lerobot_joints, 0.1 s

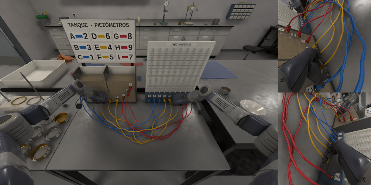R joints 48 73 -90 57 114 -53 -100, 635 -264 45, 43 -5 -90, 10 100 0, 0, tips 19 40 106, 19 53 109, 6 46 62, -10 43 55, -22 42 51. L joints 40 77 -91 48 109 -58 -96, 652 275 42, 35 17 -92, -9 99 15, 5, tips 17 -33 107, 18 -61 108, 6 -43 74, -10 -41 65, -21 -39 59. Torso joints 552. Base. Head 0 41. Camera 119 0 621, 75 0 -66, 0 -100 0
{"right_j1.pos": 48.4, "right_j2.pos": 73.1, "right_j3.pos": -90.5, "right_j4.pos": 56.8, "right_j5.pos": 113.7, "right_j6.pos": -52.6, "right_j7.pos": -99.6, "right_grip.pos": 0, "right_thumb_x.pos": 19.3, "right_thumb_y.pos": 40.1, "right_thumb_z.pos": 106.5, "right_index_x.pos": 18.8, "right_index_y.pos": 52.6, "right_index_z.pos": 108.7, "right_middle_x.pos": 6.4, "right_middle_y.pos": 45.5, "right_middle_z.pos": 62.1, "right_ring_x.pos": -10.3, "right_ring_y.pos": 43.0, "right_ring_z.pos": 55.1, "right_little_x.pos": -22.1, "right_little_y.pos": 41.9, "right_little_z.pos": 50.5, "left_j1.pos": 40.5, "left_j2.pos": 76.6, "left_j3.pos": -90.9, "left_j4.pos": 47.8, "left_j5.pos": 109.2, "left_j6.pos": -57.8, "left_j7.pos": -95.9, "left_grip.pos": 5, "left_thumb_x.pos": 17.4, "left_thumb_y.pos": -32.6, "left_thumb_z.pos": 106.5, "left_index_x.pos": 17.9, "left_index_y.pos": -61.3, "left_index_z.pos": 108.0, "left_middle_x.pos": 6.5, "left_middle_y.pos": -43.1, "left_middle_z.pos": 74.5, "left_ring_x.pos": -9.7, "left_ring_y.pos": -40.6, "left_ring_z.pos": 64.6, "left_little_x.pos": -21.5, "left_little_y.pos": -39.2, "left_little_z.pos": 59.2, "t1.pos": 552.3, "forward.pos": 0.0, "left.pos": 0.0, "turn_left.pos": 0.0, "pan.pos": 0.0, "tilt.pos": 41.3}

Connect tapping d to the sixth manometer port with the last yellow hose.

{"right_j1.pos": 48.4, "right_j2.pos": 73.1, "right_j3.pos": -90.5, "right_j4.pos": 56.9, "right_j5.pos": 113.7, "right_j6.pos": -52.6, "right_j7.pos": -99.6, "right_grip.pos": 0, "right_thumb_x.pos": 19.4, "right_thumb_y.pos": 52.3, "right_thumb_z.pos": 99.2, "right_index_x.pos": 22.0, "right_index_y.pos": 41.1, "right_index_z.pos": 100.4, "right_middle_x.pos": 6.4, "right_middle_y.pos": 45.2, "right_middle_z.pos": 61.4, "right_ring_x.pos": -10.5, "right_ring_y.pos": 43.0, "right_ring_z.pos": 54.9, "right_little_x.pos": -21.5, "right_little_y.pos": 42.0, "right_little_z.pos": 50.6, "left_j1.pos": 42.6, "left_j2.pos": 77.8, "left_j3.pos": -91.1, "left_j4.pos": 52.1, "left_j5.pos": 108.3, "left_j6.pos": -58.0, "left_j7.pos": -93.0, "left_grip.pos": 5, "left_thumb_x.pos": 18.1, "left_thumb_y.pos": -32.0, "left_thumb_z.pos": 106.7, "left_index_x.pos": 17.5, "left_index_y.pos": -60.8, "left_index_z.pos": 107.9, "left_middle_x.pos": 6.5, "left_middle_y.pos": -43.2, "left_middle_z.pos": 74.5, "left_ring_x.pos": -9.7, "left_ring_y.pos": -40.6, "left_ring_z.pos": 64.6, "left_little_x.pos": -21.3, "left_little_y.pos": -39.3, "left_little_z.pos": 59.3, "t1.pos": 552.3, "forward.pos": 0.2, "left.pos": 0.0, "turn_left.pos": 0.0, "pan.pos": -0.2, "tilt.pos": 41.2}
